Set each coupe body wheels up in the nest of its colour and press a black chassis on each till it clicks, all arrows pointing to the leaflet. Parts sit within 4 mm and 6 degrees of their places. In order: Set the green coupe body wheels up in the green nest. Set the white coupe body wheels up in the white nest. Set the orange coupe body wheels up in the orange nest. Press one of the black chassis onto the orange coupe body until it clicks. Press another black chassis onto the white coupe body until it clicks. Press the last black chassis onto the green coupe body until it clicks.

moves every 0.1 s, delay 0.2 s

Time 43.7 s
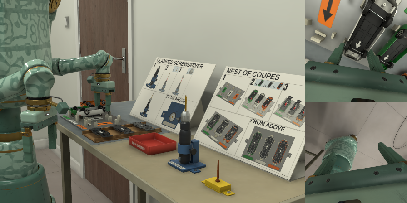C511 R422588507500600500473500404110e357550536 L445593666498600497427501569059e375542681

hold
hold
hold
L499500500500500500515
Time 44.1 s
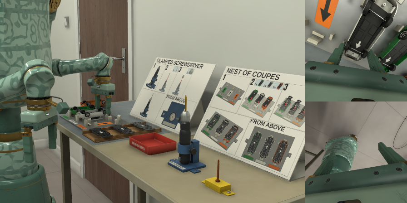C511 R422588507500600500473500404110e357550536 L445595666498600497427501569059e375542681

hold
hold
hold
L500498500
L500490500
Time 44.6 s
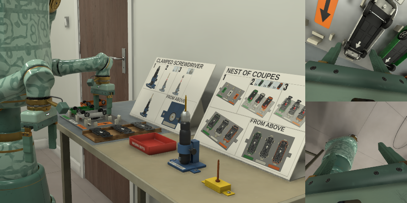C511 R422588507500600500473500404110e357550536 L445595666498600497427501569074e375542681

L500480501e501499502
L498473506e500497506
L496471515500501500500e499493514
L491477535500504500500e491487522
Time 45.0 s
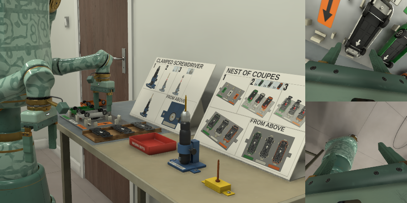C511 R422588507500600500473500404110e357550536 L445590667498600497427501569074e375542682

L486486552501506500500e482483523
L483493561501507500500e479483517
L483498564501507500500e481485512
L483500563502507499500e485488509
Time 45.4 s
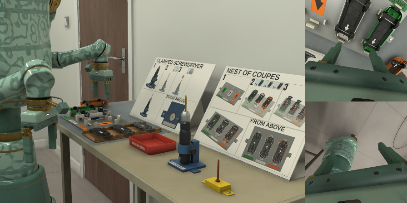C511 R422588507500600500473500404110e357550536 L441580685499600497432501573074e369534691

L483500563502507499500e489490508
L483501563502506500500e495492508
L484501559501505500500e499493508
L488501544501504499500
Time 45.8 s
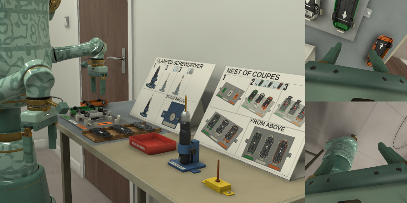C511 R422588507500600500473500404110e357550536 L435580709500600499439501579074e364531694

L492501528
L496500514
hold
hold
